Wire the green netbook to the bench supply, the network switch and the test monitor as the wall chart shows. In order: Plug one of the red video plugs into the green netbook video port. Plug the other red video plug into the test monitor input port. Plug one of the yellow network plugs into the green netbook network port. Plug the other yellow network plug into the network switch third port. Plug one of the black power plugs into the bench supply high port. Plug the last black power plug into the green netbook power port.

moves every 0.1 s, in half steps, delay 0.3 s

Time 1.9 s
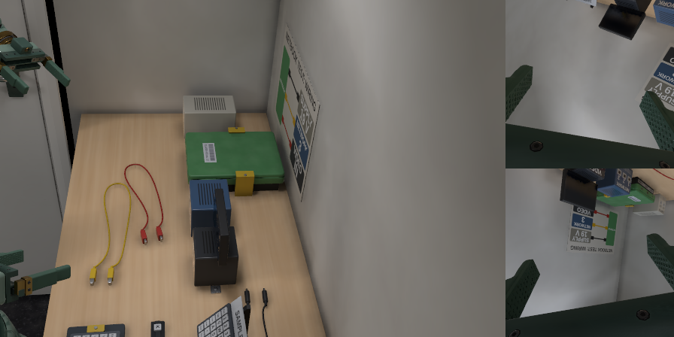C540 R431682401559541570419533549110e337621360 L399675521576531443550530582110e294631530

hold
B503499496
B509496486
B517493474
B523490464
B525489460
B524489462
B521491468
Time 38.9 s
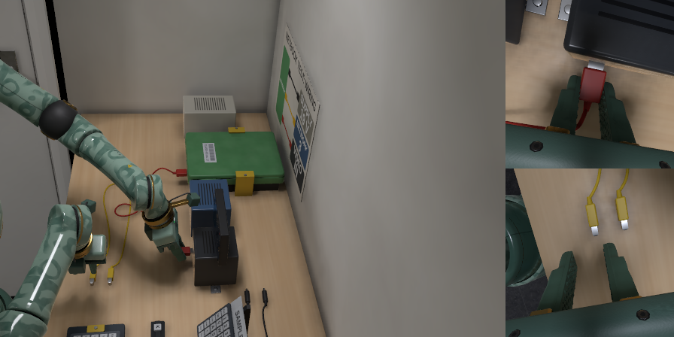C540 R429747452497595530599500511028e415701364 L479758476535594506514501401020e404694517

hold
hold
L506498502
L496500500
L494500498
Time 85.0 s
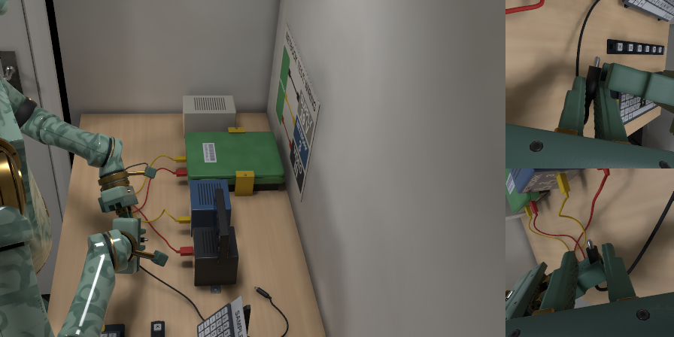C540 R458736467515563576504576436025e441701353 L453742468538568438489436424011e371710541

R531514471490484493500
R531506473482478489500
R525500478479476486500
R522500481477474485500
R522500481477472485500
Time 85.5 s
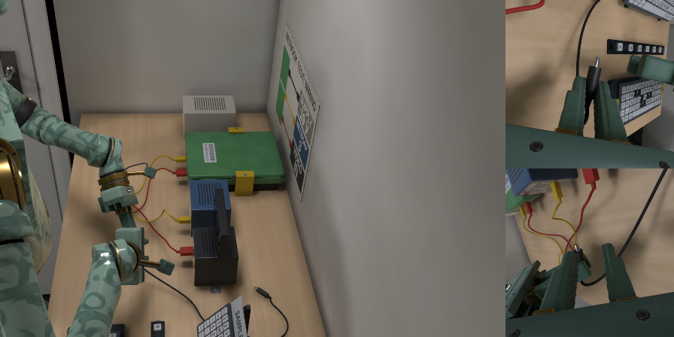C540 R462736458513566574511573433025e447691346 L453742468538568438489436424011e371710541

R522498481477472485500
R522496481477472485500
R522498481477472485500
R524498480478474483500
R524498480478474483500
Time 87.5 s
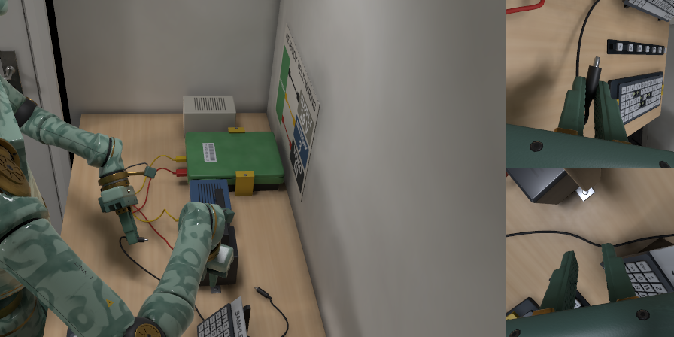C540 R498737441505598520597500474025e474677361 L453742468538569438489436423011e371710541

R582534534492470498500
R565538542490476497503
R549540545488482497500
R537538546489486495500
R525528536493492496500
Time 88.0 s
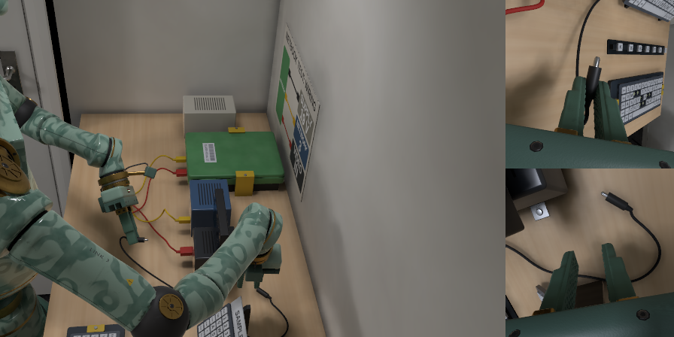C540 R521745447498599515600501507025e480682380 L453742468538569438490436423011e371710541

R514518523495496496500
R505510510
hold
hold
hold
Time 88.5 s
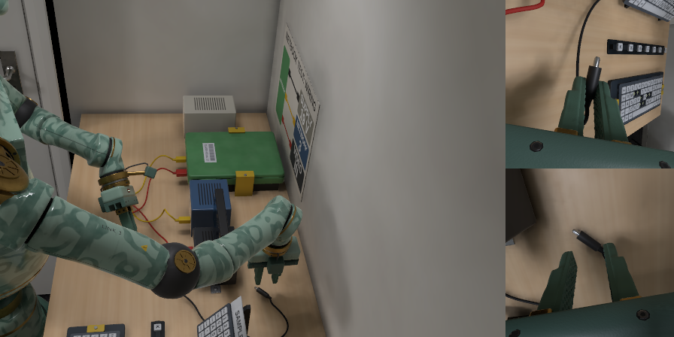C540 R530754457497600507598501519028e482683402 L453742468538568438489436424011e371710541

R498504501500492500500
R496510501500484500500
R493518502502476501500
R493526502502468501500
R491528504502464501500
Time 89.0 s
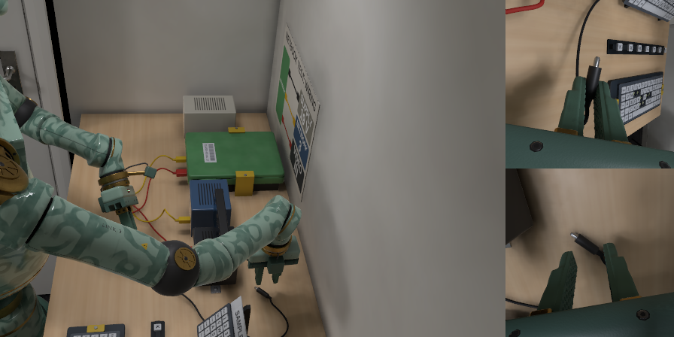C540 R530754457498600507598500521028e482683403 L453742468538568438489436424011e371710541

R491528502500464500500
R491528502501466498500
R491528502502466499500
R494520500502474501500
R496512501500482500500
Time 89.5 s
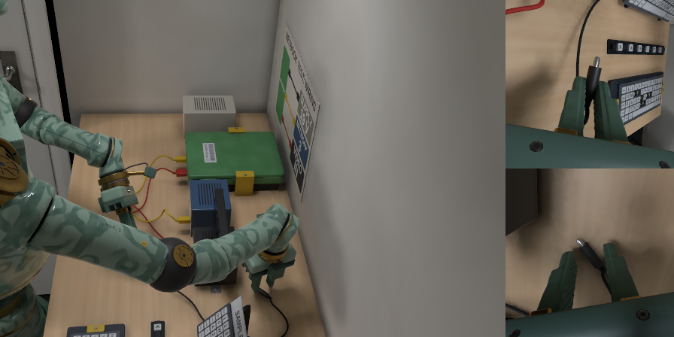C540 R528761458495600507587501549028e480685407 L453742468538568438489436424011e371710541

R498506501500492500500
hold
hold
R496504505
R494500505500500500472
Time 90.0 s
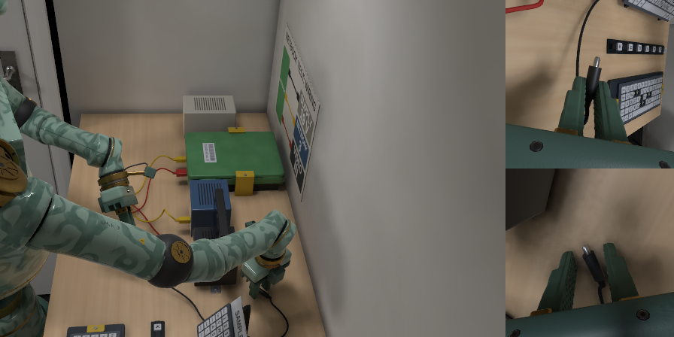C540 R527765458495600506575500566028e479686409 L453742468538568438489436424011e371710541

hold
R498500501
R498500499501500502500
R500498500
R500490500
R501480498
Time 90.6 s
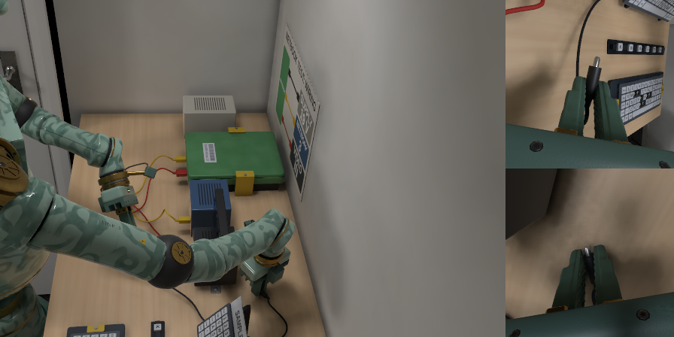C540 R527765459495600506575500566010e479687409 L453742468538568438489436424011e371710541

R500464494500504500500
R498452491502510501500
R498456485505518504500
R495466480507526506500
R495472476509532507500
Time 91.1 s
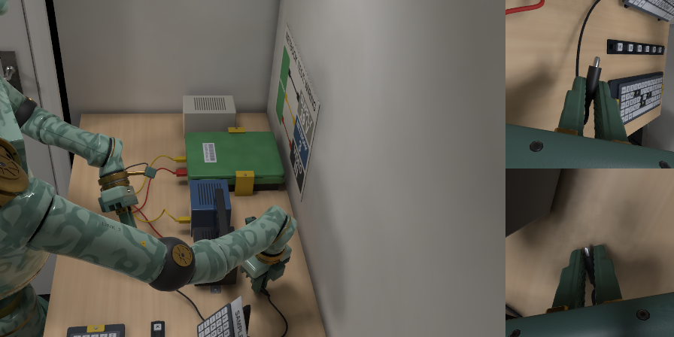C540 R527761458494600507576500565010e480686406 L453742468538568438489436424011e371710541

R491476473509536507500
R481478472509538505500
R470480473507536504500
R458484471505536504500
R450486473505536504500 L499498502
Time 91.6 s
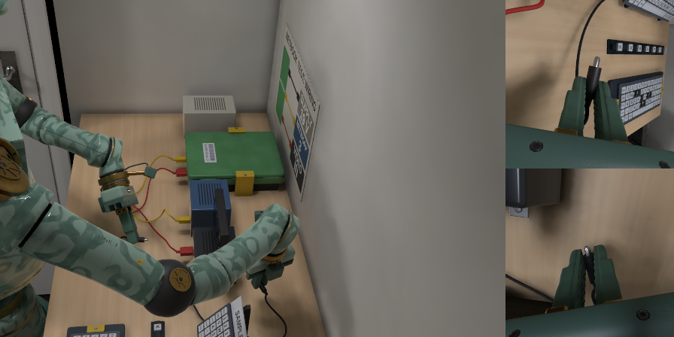C540 R526752452493599515590500544010e481685392 L453742468538568438489436424011e371710541

R440488477503536503500 L498498514504498501500
R431492478501538502500 L497498532506498502500
R421496484501538502500 L492496562510498501500
R415498490501536502500 L491494589514496502500
R416500501504534507500 L489492603515494504500e475468551
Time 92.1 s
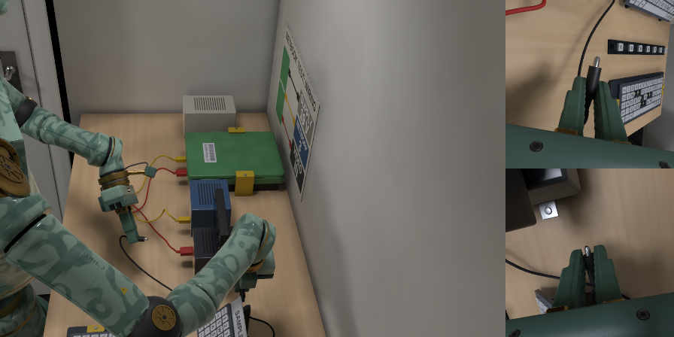C540 R514747445498598522599500510010e476684373 L453742469538569439490437423011e371709542

R422498511507534510500 L489492609517494505500
R430498519513532514500 L489492609518496503500
R434498527514530517500 L491494612518496503500
R437496532516530517500 L489492611518494503500
R439496532516530517500 L489492611518494503500
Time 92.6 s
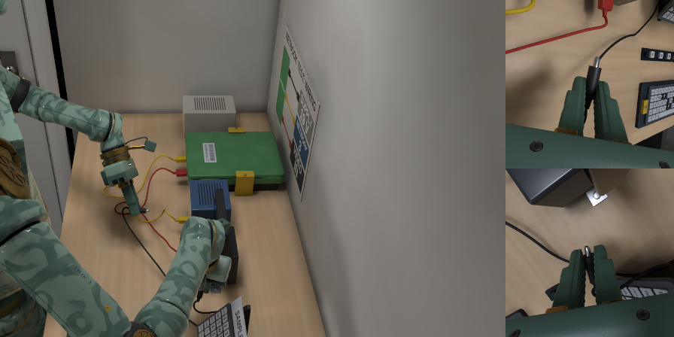C540 R493747444502597525597504476010e470684361 L451740493539577450495447415011e366702555

R441496533516530517500 L489492609518494503500
R446496536516530517500 L491494610518496503500
R455494539516530515500 L495494611516496503500
R464492544516530515500 L500496610515494504500
R470492546516530517500 L506498610516494503500
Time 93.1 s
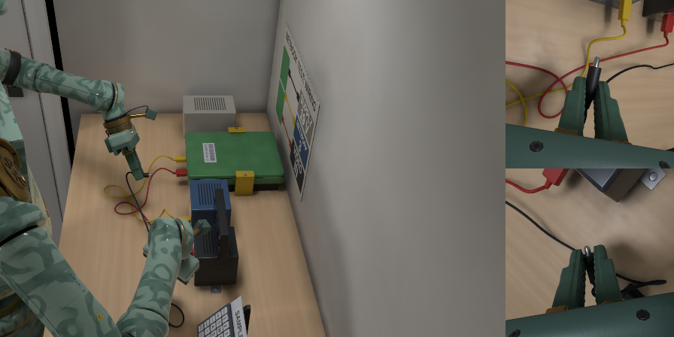C540 R475746452497592539584524451010e465688360 L448738523539585465501462408011e358690566

R472492548516528517500 L512498612516496503500
R474492549515528515500 L514498610516496503500
R474492549515530515500 L514500610516494503500
R472492548516532515500 L514502610516494503500
R472492546516532515500 L513500612516494503500
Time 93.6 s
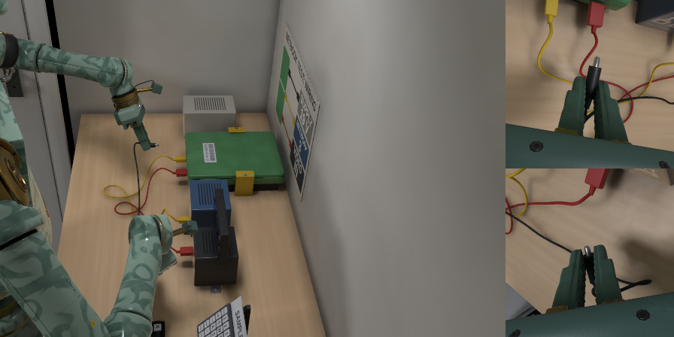C540 R466744465496584554562544435010e460696363 L449737554537590479505476403011e356682572

R474492547516530515500 L514498610516496503500
R474492547516530515500 L515500608516496503500
R476492547516530517500 L513500606514494502500
R477492545516530517500 L512500597514494502500
R475492543515530515500 L509500571512496501500
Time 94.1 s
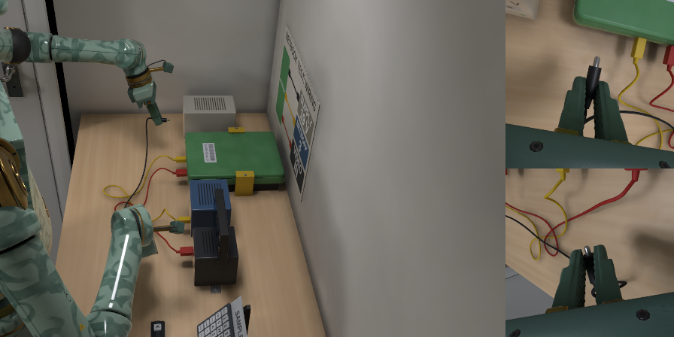C540 R458742478502575566534562429010e450706370 L453737584535593493510489401011e363679573

R478490540513528512500 L506498543508498500500
R483492530510520509500 L503498520
R489496518507512506500
R496498507
hold
